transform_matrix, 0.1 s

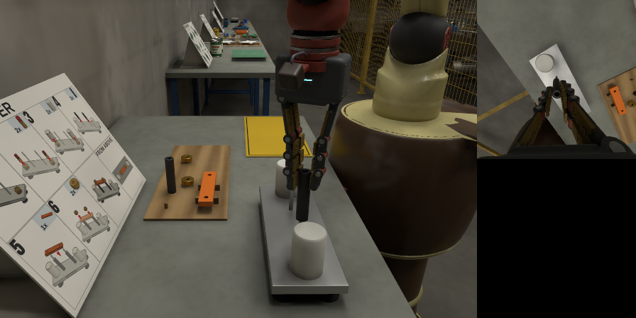R 472 272 166, -2 -1 -100, 69 -72 -1, 18. Camera 731 699 410, -30 -86 -41, -94 33 0
matrix: 0.721 0.692 -0.021 0.472 0.692 -0.722 -0.013 0.272 -0.024 -0.006 -1.000 0.166; gripper: 0.018

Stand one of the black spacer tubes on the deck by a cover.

matrix: 0.722 0.692 -0.015 0.471 0.692 -0.722 -0.011 0.272 -0.018 -0.003 -1.000 0.131; gripper: 0.010
